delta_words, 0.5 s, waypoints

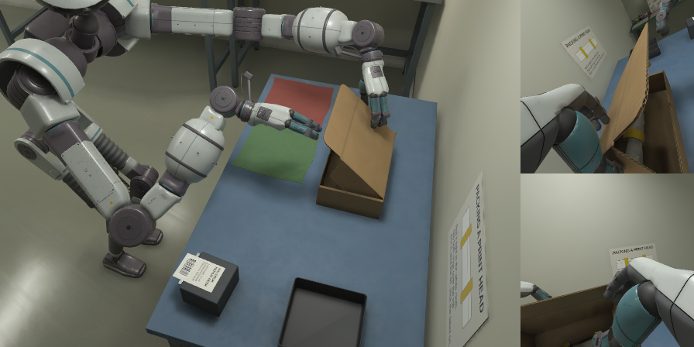R 134 866 979, 80 59 14, 47 -45 -76, 62, tips 21 17 153, 30 99 155, 6 99 155. L 352 923 1104, 6 99 -15, -22 16 96, 71, tips 21 -12 154, 29 -104 155, 6 -101 154. Base. Camera 1939, 0 74 68, 100 0 0

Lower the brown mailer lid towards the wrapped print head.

R right 5 up 31 away 42 tipnear 16 ccw 4 tipleft 5 close 1t500500500i500500500m500500500 L right 0 tipaway 2 close 3t501499500i500502500m500500500 B500500500
